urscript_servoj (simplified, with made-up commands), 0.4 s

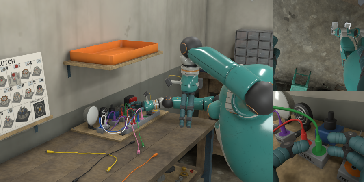R joints 32 49 -6 76 -65 19 -160, 675 -398 72, 93 34 -15, 35 -94 3, 26, tips 0 -22 130, 12 21 130, -12 21 130. L joints 114 126 -59 134 -50 107 -48, 232 371 325, 0 0 -100, 0 -100 0, 126, tips 0 75 145, 12 -74 147, -12 -74 147. Torso joints 443. Base. Camera 77 1616 752, 25 -93 -26, -97 -26 0
right: servoj([0.5525, 0.8529, -0.0988, 1.3213, -1.1408, 0.3383, -2.7845])
right: rq_move(202)
right: set_thumb([0.000, -0.022, 0.130])
right: set_index([0.012, 0.021, 0.130])
right: set_middle([-0.012, 0.021, 0.130])
left: servoj([1.9836, 2.1960, -1.0269, 2.3368, -0.8681, 1.8715, -0.8430])
left: rq_move(0)
left: set_thumb([0.000, 0.075, 0.145])
left: set_index([0.012, -0.074, 0.147])
left: set_middle([-0.012, -0.074, 0.147])
set_torso([0.443])
set_base([0.000, 0.000, 0.0000])

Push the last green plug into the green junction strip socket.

right: servoj([0.4658, 0.9362, -0.0919, 1.4418, -1.1399, 0.2990, -2.6985])
right: rq_move(200)
right: set_thumb([0.000, -0.023, 0.129])
right: set_index([0.012, 0.022, 0.130])
left: servoj([1.9826, 2.1950, -1.0277, 2.3369, -0.8690, 1.8708, -0.8428])
